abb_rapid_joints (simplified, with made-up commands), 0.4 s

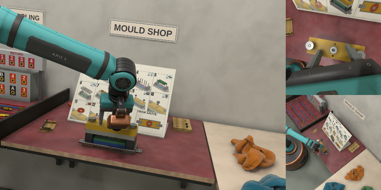R joints 43 0 108 30 72 85, 567 -328 107, 35 32 -88, 67 -75 0, 76. Base. Camera -195 -816 444, 87 43 -24, 47 -88 11
MoveAbsJ [43.1,0.2,108.1,30.2,71.6,85.4], v10, fine, tool0;
g_MoveTo 76.2;
Set_base [0.0,0.0,0.0];

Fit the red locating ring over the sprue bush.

MoveAbsJ [39.9,-0.8,105.2,26.9,75.9,85.4], v80, fine, tool0;
Set_base [0.0,0.1,0.0];
